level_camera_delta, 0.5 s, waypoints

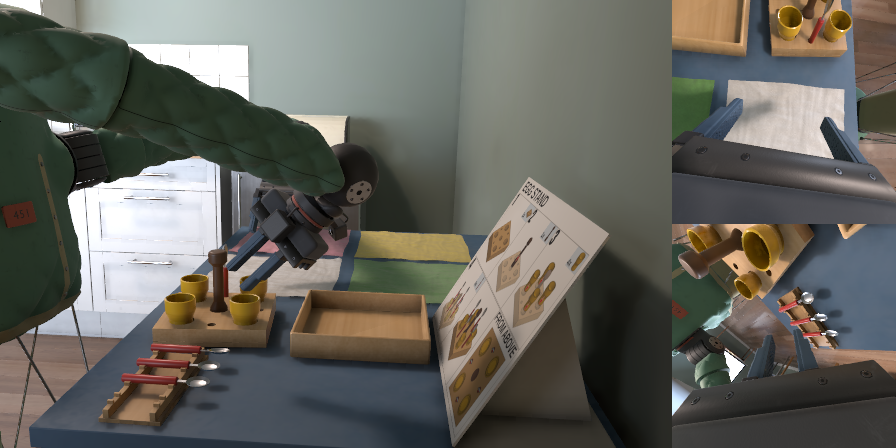R -130 274 888, -70 71 5, 59 63 -51, 27. L -110 300 1294, -14 82 -56, -97 0 25, 109. Base. Camera 419, 0 22 98, 100 -2 0

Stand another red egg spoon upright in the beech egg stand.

R475530442451550504500 L500500500500500500500 B500500500
